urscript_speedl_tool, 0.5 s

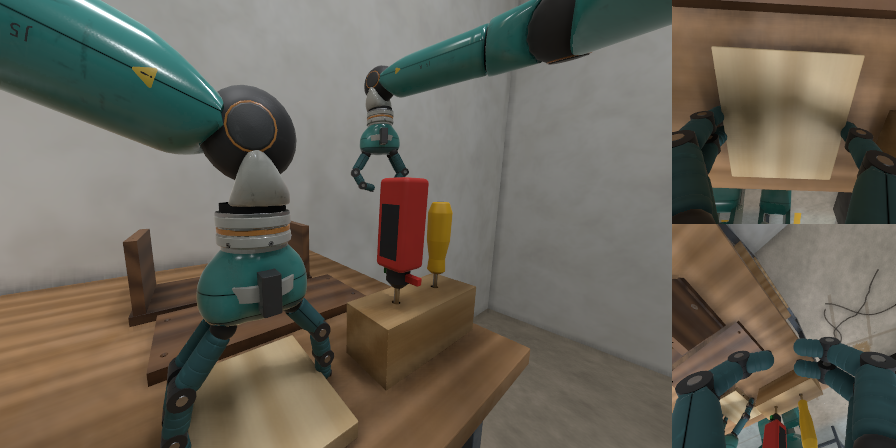R 101 -2 535, 1 100 0, 100 -1 5, 18, tips 0 -18 130, 12 17 130, -12 17 131. L -69 191 188, 0 100 0, 83 0 56, 114, tips 0 66 146, 12 -65 147, -12 -65 147. Base. Camera 209, 0 14 99, 100 0 0

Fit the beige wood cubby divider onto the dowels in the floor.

speedl(in_tool([0.000, 0.000, 0.000, 0.00, 0.00, 0.00]), a=5) # right
rq_move(219) # right
set_thumb([0.000, 0.000, 0.000]) # right
set_index([0.000, 0.000, 0.000]) # right
set_middle([0.000, 0.000, 0.000]) # right
speedl(in_tool([-0.001, 0.002, -0.061, 0.00, 0.00, 0.00]), a=5) # left
rq_move(55) # left
set_thumb([0.000, 0.000, 0.000]) # left
set_index([0.000, 0.001, -0.002]) # left
set_middle([0.000, 0.003, -0.001]) # left
set_base([0.000, 0.000, 0.000])
